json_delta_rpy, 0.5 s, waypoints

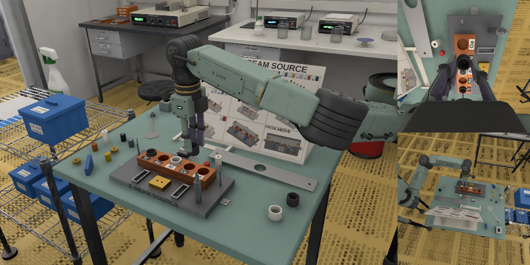R 657 285 140, -1 -1 -100, 0 100 -1, 30. Base. Camera 211 909 595, 49 -72 -49, -84 -54 -5

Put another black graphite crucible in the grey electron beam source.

{"arm": {"position": {"x": 105.5, "y": -3.8, "z": -29.8}, "rotation": {"roll": 0.4, "pitch": -0.7, "yaw": 0.0}, "grip": 0.19}, "base": {"forward": 0.0, "left": -0.2, "turn_left": 0.0}}
